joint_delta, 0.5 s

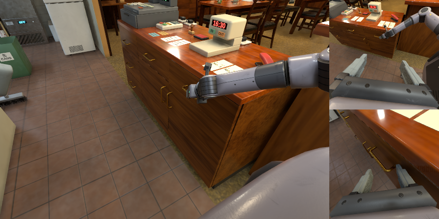R joints 98 59 -124 93 -145 51 94, 581 -459 94, 65 -37 -66, -49 -87 1, 66. L joints 89 34 -40 118 -84 80 7, 364 38 446, 29 -77 -57, -96 -23 -18, 94. Torso joints 195. Camera 132 -42 506, 67 -38 -64, -49 -87 0

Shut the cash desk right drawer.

R502504502498505504495501 L501500500500500500501500
